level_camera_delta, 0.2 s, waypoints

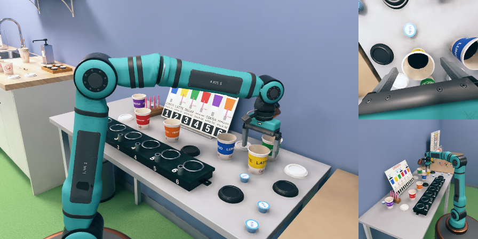R 301 477 914, 0 100 0, -72 0 70, 110. Base. Camera 572, 1 37 93, 100 -2 0

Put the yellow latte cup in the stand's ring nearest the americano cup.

R500525499500500500500 B499501500
